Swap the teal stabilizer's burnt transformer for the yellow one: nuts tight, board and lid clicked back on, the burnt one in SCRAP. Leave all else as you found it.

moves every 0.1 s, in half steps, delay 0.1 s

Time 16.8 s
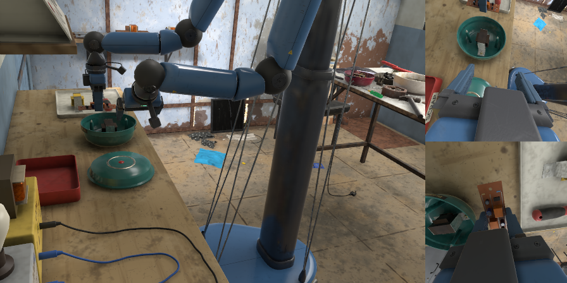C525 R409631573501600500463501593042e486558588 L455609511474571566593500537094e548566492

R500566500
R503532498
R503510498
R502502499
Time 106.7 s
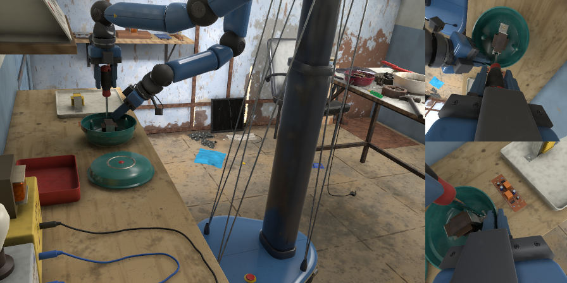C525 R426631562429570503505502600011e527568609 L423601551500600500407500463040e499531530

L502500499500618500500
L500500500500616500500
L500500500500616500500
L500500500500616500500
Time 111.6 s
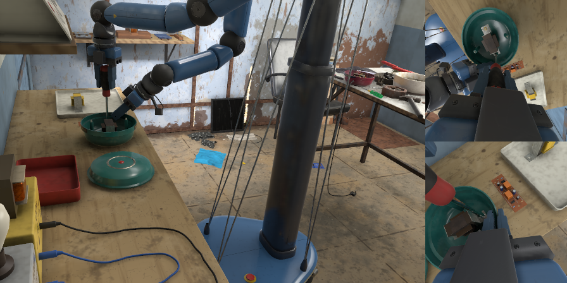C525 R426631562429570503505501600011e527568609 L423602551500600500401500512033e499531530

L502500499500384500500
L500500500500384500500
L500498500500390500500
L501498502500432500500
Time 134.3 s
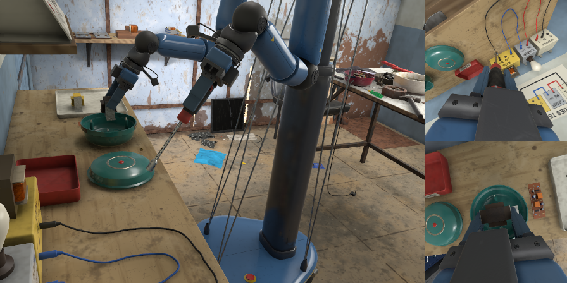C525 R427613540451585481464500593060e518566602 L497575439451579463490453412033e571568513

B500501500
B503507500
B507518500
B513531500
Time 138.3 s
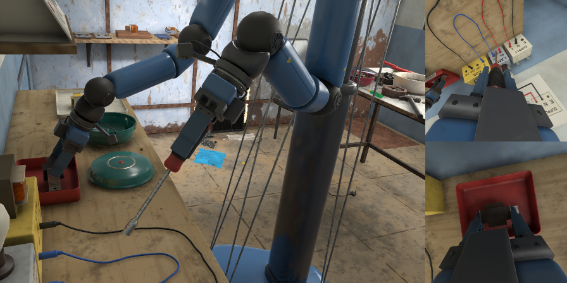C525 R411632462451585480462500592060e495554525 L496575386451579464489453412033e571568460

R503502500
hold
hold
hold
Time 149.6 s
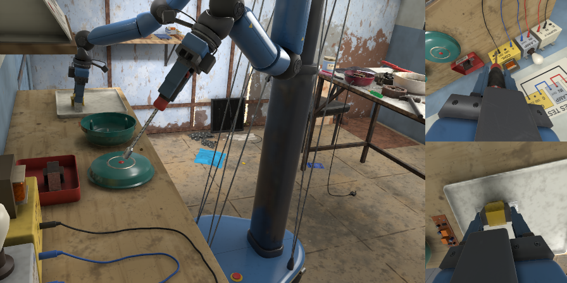C525 R379634607484599494463500593060e462543611 L484569439451579463490453412033e558561514

R505412494
R520414470
R541444445
R555466424
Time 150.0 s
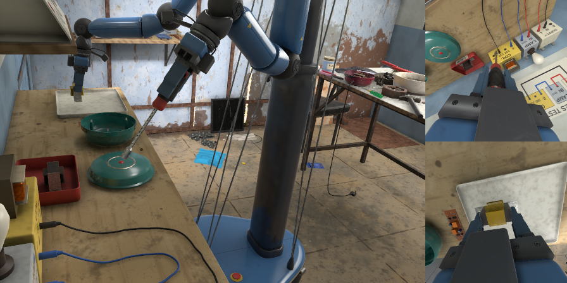C525 R381621604484599494463500593060e469548610 L483569440451579463490453412033e558561514

R561474415
R564480413
R564484413
R564486413
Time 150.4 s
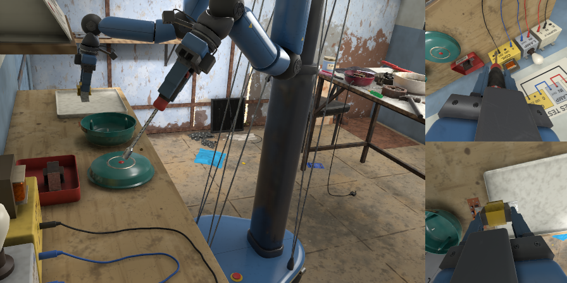C525 R394616586484599494463500593060e482555605 L484569439451579463490453412033e558561514

R564486413
R565490411
R564492410
R564494410500502500500
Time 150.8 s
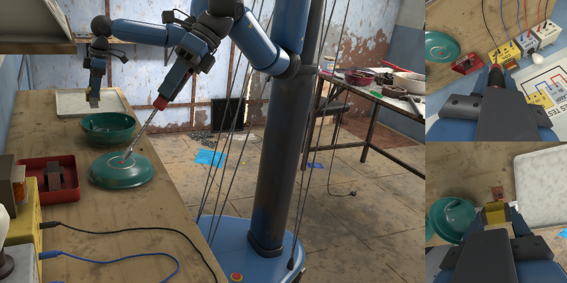C525 R408614567484599494463500593060e491557601 L483569439451579463490453412033e558561514

R564494413
R564496413
R559496419
R538494451
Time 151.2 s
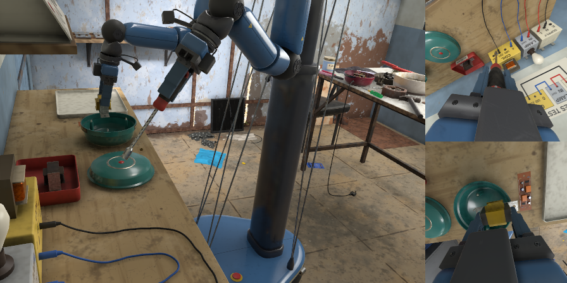C525 R422614547484599495464499593060e496558597 L483569439451579463490453412033e558561514

R512494483
hold
hold
hold
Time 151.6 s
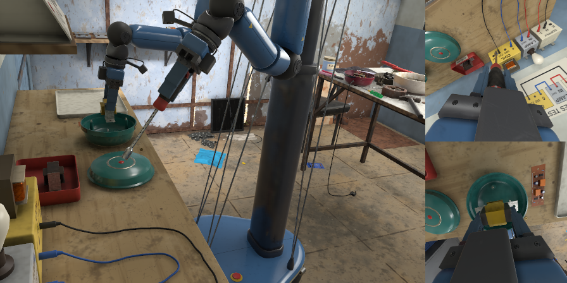C525 R427614540484599494464499593060e497558596 L484569439451579463490453412033e558561514

hold
hold
hold
hold
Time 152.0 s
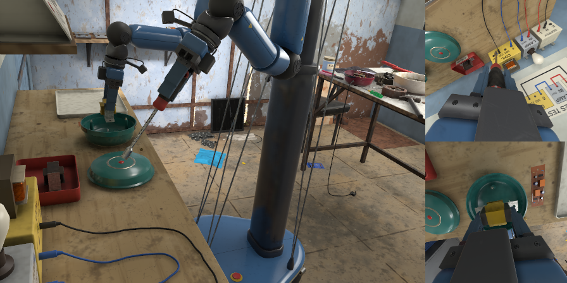C525 R427614541484599494464500593060e497558596 L483569439451579463490453412033e558561514

hold
hold
R504530502498500501500
R506564501498498501500
R505568504
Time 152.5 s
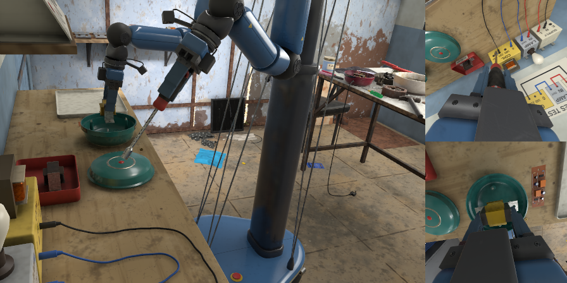C525 R427617540484598494464500593060e497558596 L484569439451579463490453412033e558561514

R501552502
R500534500
R503516500
R503510500
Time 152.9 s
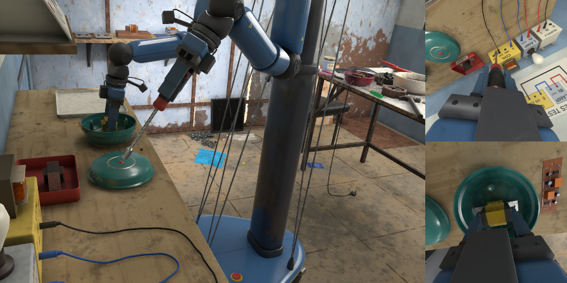C525 R427630541484598494463500593060e497558595 L483569439451579463490453412033e558561514

R503510500
hold
R501496502
hold
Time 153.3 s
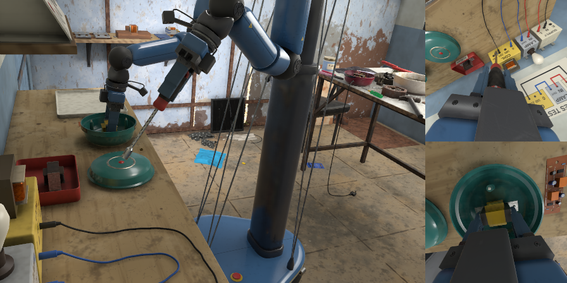C525 R427633541484598494463500593060e496558595 L484569439451579463490453412033e558561514

hold
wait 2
R501500502500500500516
hold
hold
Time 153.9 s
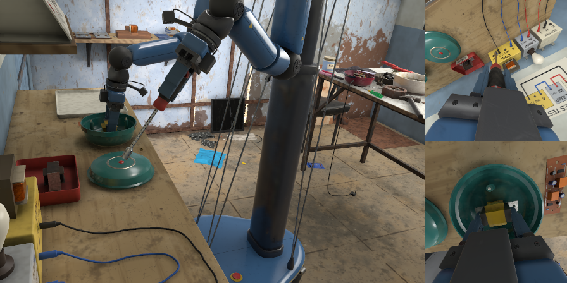C525 R427633541484598494463500593060e496558595 L484569439451579463490453412033e558561514

hold
hold
hold
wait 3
R503456498500522500500
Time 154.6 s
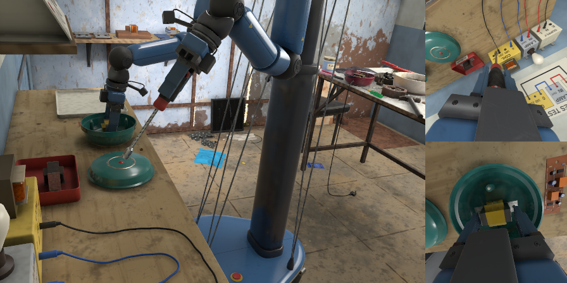C525 R427633541484598494463500593076e496558595 L484569439451579463490453412033e558561514

R511420494500546500460
R531434484500568500460
R552466472500586500460
R565492463499594498500
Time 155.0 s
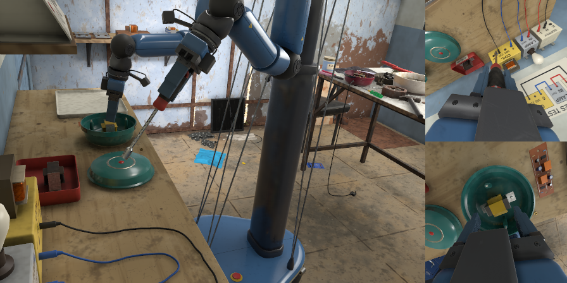C525 R431622539483598499494500600076e499558595 L484569439451579463490453412033e558561514

R569508459498594497500
R571514458493594491500
R571514458485594484460
R563518461483586485468
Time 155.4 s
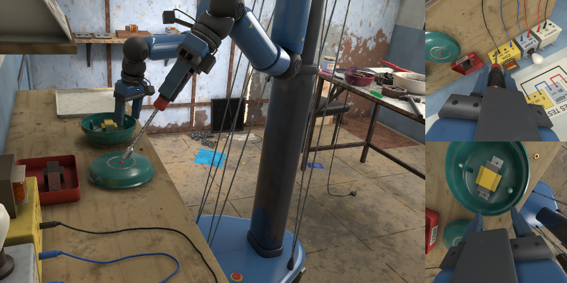C525 R446622530488599508561501579056e500557590 L484569439451579463490453412033e558561514

R551526468486572488500
R531538481491544492500
R512546493
R502532499
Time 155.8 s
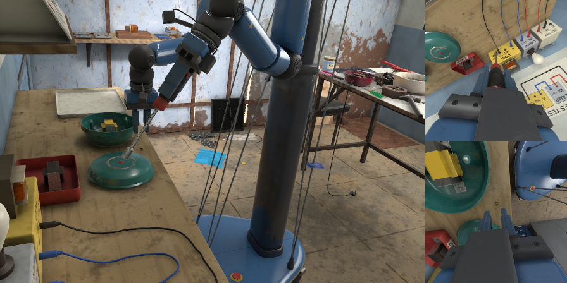C525 R457628524500600501593500538024e501557589 L484569439451579463490453412033e558561514

R500512500
hold
hold
hold
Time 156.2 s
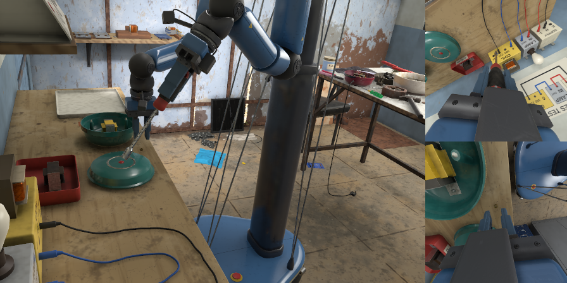C525 R457633523500600501593500537024e500557588 L484569439451579463490453412033e558561514

hold
R499528498498502501500
R500554497
R502548499
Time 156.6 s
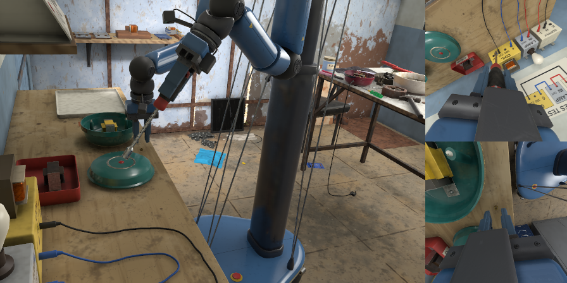C525 R457637523500600500593500536024e500557588 L484569439451579463490453412033e558561514

R499530498
R500514500
hold
hold
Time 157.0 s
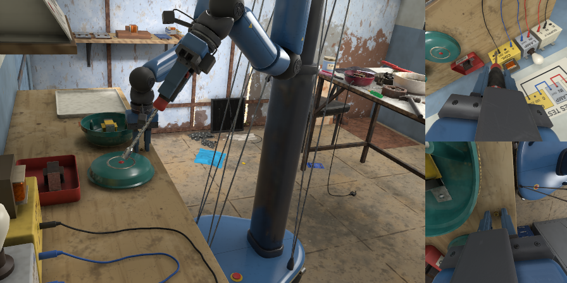C525 R457643523499600500593500536024e499556585 L484569439451579463490453412033e558561514

R500500500500500500476
hold
hold
hold
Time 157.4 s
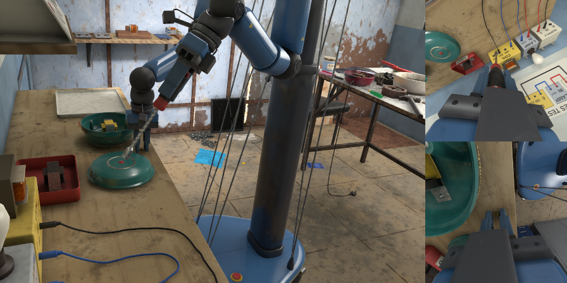C525 R457643523499600500593501536011e498556585 L484569439451579463490453412033e558561514

hold
R501498502
hold
hold
hold
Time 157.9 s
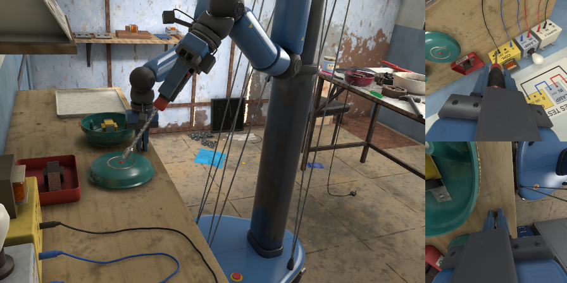C525 R457643523499600500593501536009e499556585 L484569439451579463490453412033e558561514

R500462500
R497424500
R492416503
R484428505
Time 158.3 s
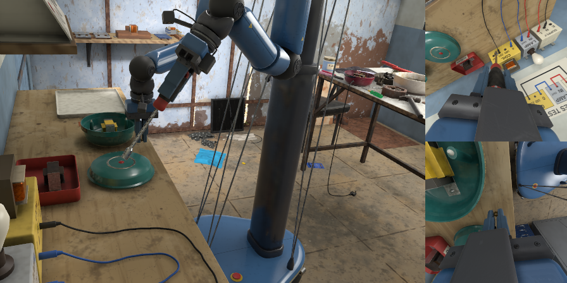C525 R456632523499600500593501536009e500557588 L484569439451579463490453412033e558561514

R460454511
R434478516
R419496520
R415504520
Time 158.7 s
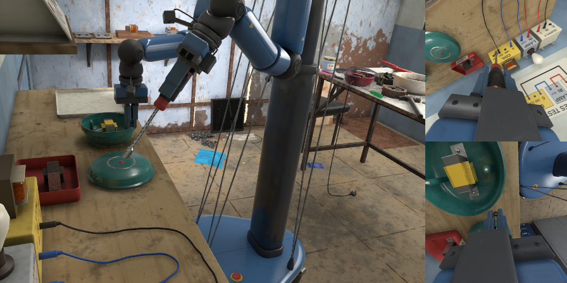C525 R446624526500600500593500536009e497556588 L484569439451579463490453412033e558561514

R428510518
R447512513
R473508508
hold
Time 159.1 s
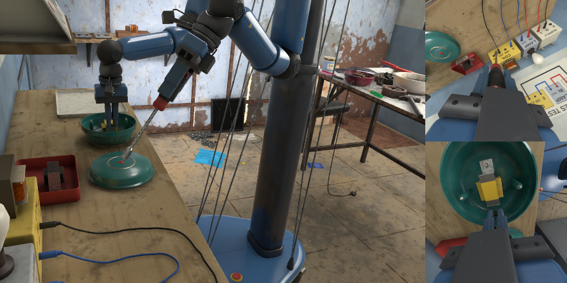C525 R431626529500600500593500536009e488553584 L483569439451579463490453412033e558561514

hold
hold
hold
hold
R500500500
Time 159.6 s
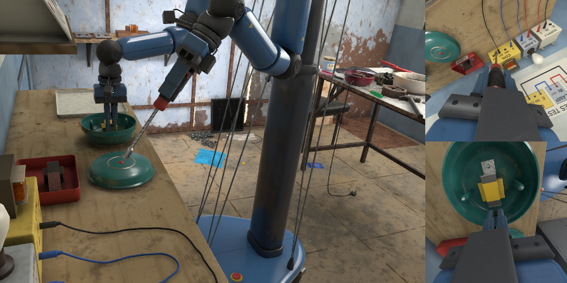C525 R431626529499600500593501536009e488552584 L484569439451579463490453412033e558561514

hold
R500500500
hold
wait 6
R502528499
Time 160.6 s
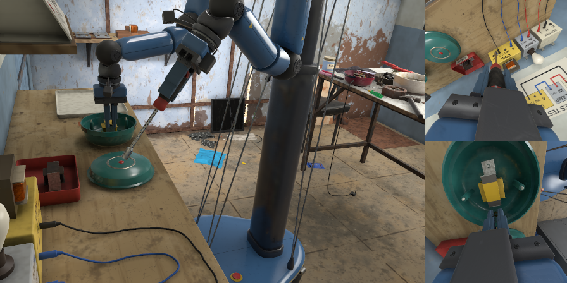C525 R431627529499600500593500536009e488552584 L484569439451579463490453412033e558561514

R502554499
R502550499
R499536498
R500522500
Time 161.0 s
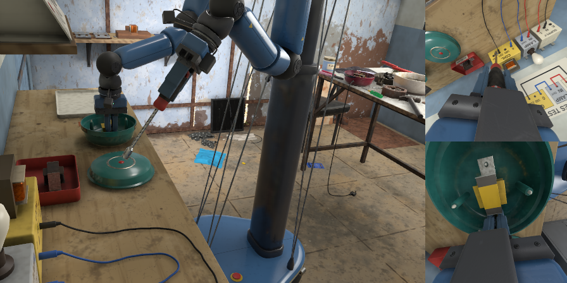C525 R432636529500600500593500536009e486551582 L484569439451579463490453412033e558561514

R500510500
R501506502
R501506502
hold
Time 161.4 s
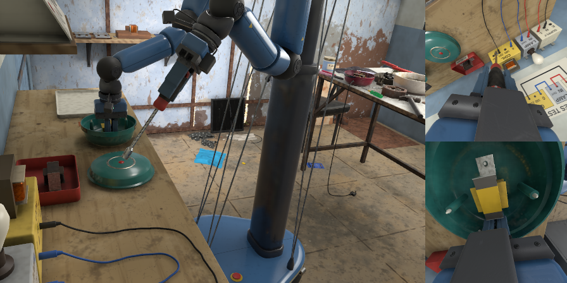C525 R432639529499600500593501536009e485550581 L484569439451579463490453412033e558561514

R500502500
hold
hold
R499500498500514500500
R499500498500528500500
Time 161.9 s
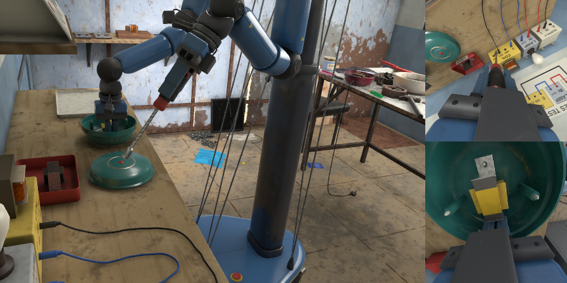C525 R432640529500600500593500536009e484550581 L484569439451579463490453412033e558561514

R499500498500530500500
R499500498500526500515
R499500498500516500500
hold
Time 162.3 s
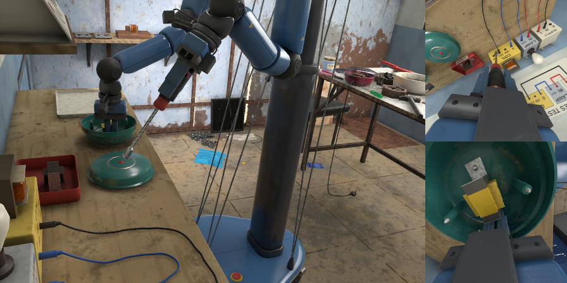C525 R432640529500600500599500516009e484550580 L484569439451579463490453412033e558561514

hold
hold
hold
hold
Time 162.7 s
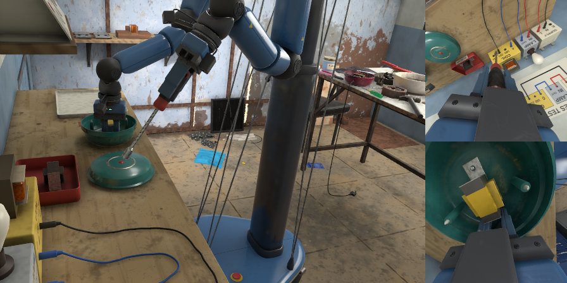C525 R431640529500600500599500514024e484549580 L484569439451579463490453412033e558561514

hold
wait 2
R501498502
hold
hold
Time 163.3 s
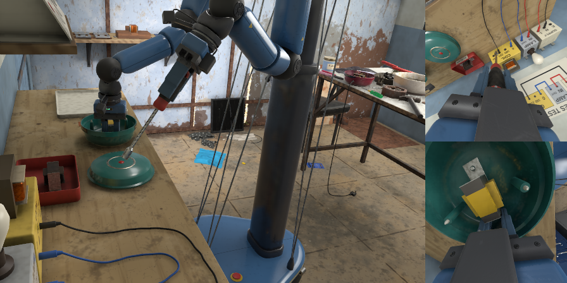C525 R431639529500600500599500514024e484550580 L484569439451579463490453412033e558561514

hold
R501486502498480501500
R501468502500460500500
R503440508500448500500
R501418514499436498500
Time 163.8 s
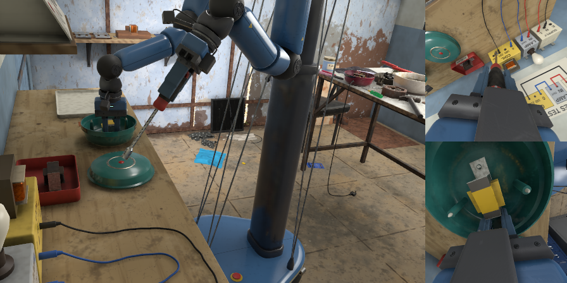C525 R432636529500600500596500529024e486551582 L484569439451579463490453412033e558561514

R504438528502416499500
R505468539502398499500
R507488548500390500500
R508494552500388500500
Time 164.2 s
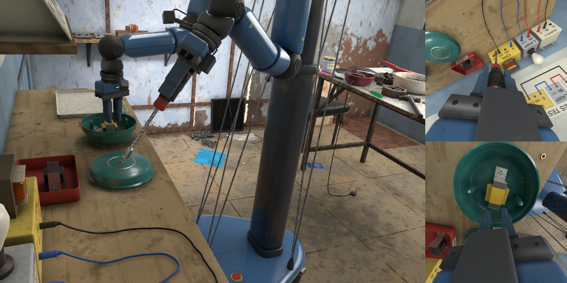C525 R432623535500600500561500579024e491555588 L484569439451579463490453412033e558561514

R507498555500388500500
R507500555500388500500
R508500557501390502500
R507500555501392502500
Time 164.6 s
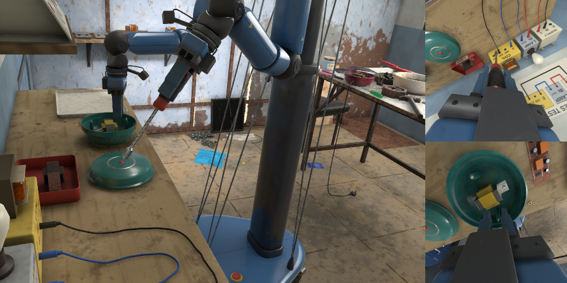C525 R434623546500600499479501598024e496558596 L484569439451579463490453412033e558561514

R509502554502394499500
R508504557502394499500
R508504557501392502500
R508506557501392502500
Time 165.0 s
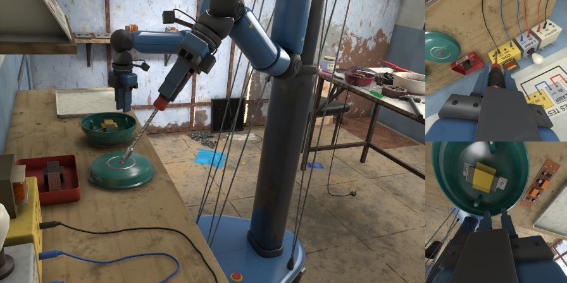C525 R436623559500600500415500552024e502560603 L484569439451579463490453412033e558561514

R508510552500396500500
R507516548500402500500
R504530532500434500500
R502548516500474500500
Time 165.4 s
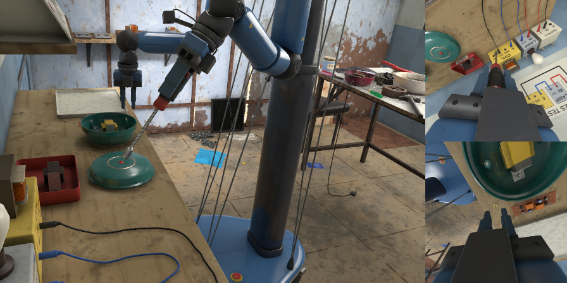C525 R437625571500600500403500475024e508561608 L484569439451579463490453412033e558561514

R501540504
R500516500
R500502500501500502500
hold
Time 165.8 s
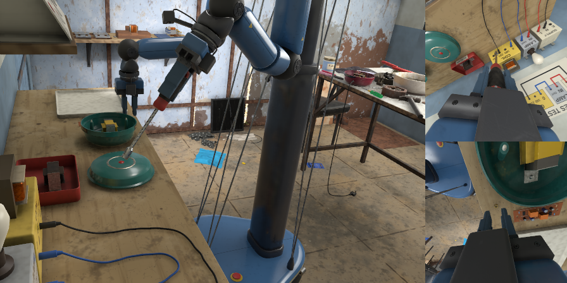C525 R437633572500600500407500464024e508561608 L484569439451579463490453412033e558561514

hold
R498518501
R497546502
R497550502
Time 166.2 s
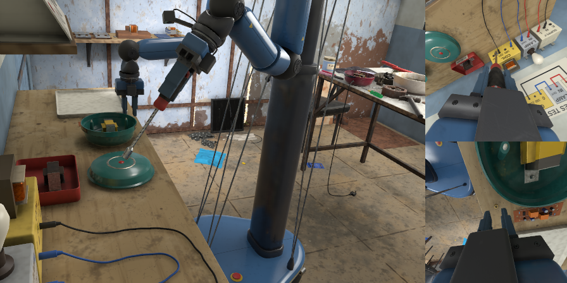C525 R438634573500600500407500464024e508561608 L484569439451579463490453412033e558561514

R498536501
R500518500
R500506500
hold
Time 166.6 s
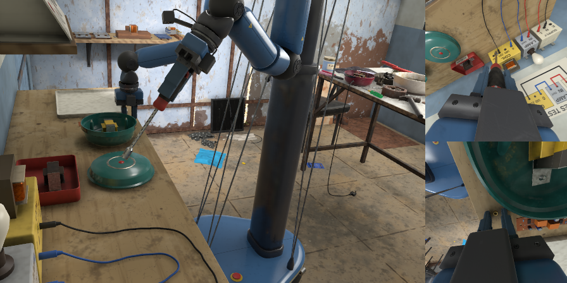C525 R437643573500600500407500464024e506561607 L484569439451579463490453412033e558561514

R500498500500500500476
hold
R500500500
hold
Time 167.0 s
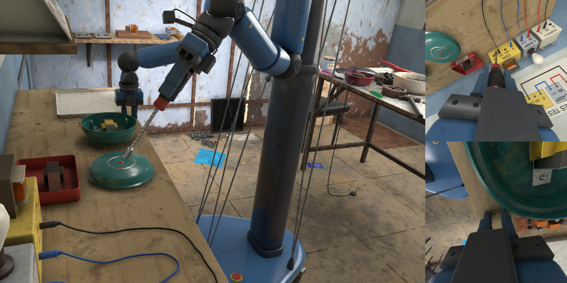C525 R437643573500600500407500464024e506561607 L484569439451579463490453412033e558561514

hold
hold
hold
hold
R500452500
